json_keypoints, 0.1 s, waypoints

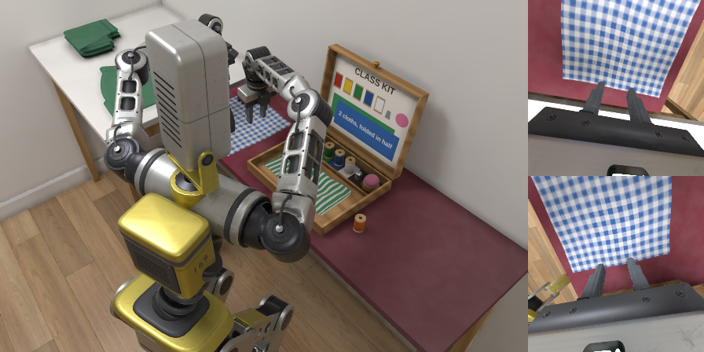R 474 136 81, 4 11 -99, 94 -34 0, 40. L 545 326 81, -5 -11 -99, -94 35 1, 40. Base. Camera -443 -512 934, 59 40 -70, 54 -84 -3
{"right": {"points": [469.3, 123.4, 199.8, 445.7, 146.8, 80.7, 501.8, 126.2, 80.6]}, "left": {"points": [551.5, 340.2, 199.8, 517.1, 336.9, 81.0, 573.4, 316.0, 80.5]}, "base": [0.0, 0.0, 0.000]}

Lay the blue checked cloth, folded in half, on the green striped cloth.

{"right": {"points": [470.4, 124.5, 176.2, 447.5, 148.7, 57.1, 503.5, 127.8, 57.1]}, "left": {"points": [553.4, 341.0, 175.7, 519.9, 338.5, 56.6, 576.5, 316.8, 56.6]}}
